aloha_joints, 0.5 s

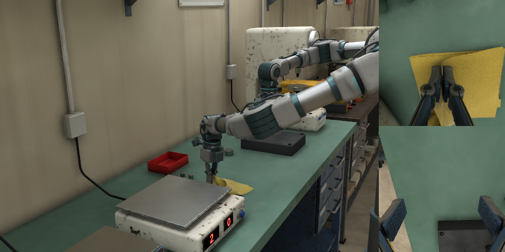R joints 85 23 -96 97 84 -82 -17, 466 -42 190, 0 0 -100, 100 2 0, 96. L joints 61 27 -79 63 66 -72 17, 590 194 36, 8 -3 -100, -35 -94 0, 2. Torso joints 510. Base. Camera -112 1337 622, 55 -79 -27, -83 -56 -4
[1.073, 0.464, -1.373, 1.104, 1.154, -1.253, 0.288, 0.03, 1.483, 0.398, -1.678, 1.686, 1.467, -1.435, -0.294, 1.00, 0.510, 0.000, 0.000, 0.000]

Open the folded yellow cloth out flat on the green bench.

[1.051, 0.511, -1.266, 1.005, 1.329, -1.231, 0.070, 0.58, 1.483, 0.399, -1.678, 1.686, 1.467, -1.435, -0.295, 1.00, 0.510, 0.000, 0.000, 0.000]
